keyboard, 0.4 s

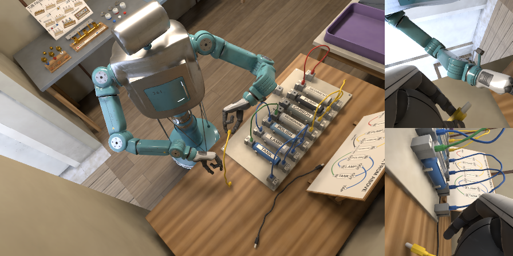R -93 1046 322, 33 76 -56, 94 -23 24, 17, tips 15 24 124, 15 70 125, 6 44 74. L -10 820 414, -24 53 -81, 96 0 -29, 3, tips 16 -35 124, 16 -59 126, 7 -45 63. Base. Camera 1147, -18 87 47, 98 20 0

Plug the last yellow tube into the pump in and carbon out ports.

R> d30 f29 s18 x1 L> d1 f1 w1 x3
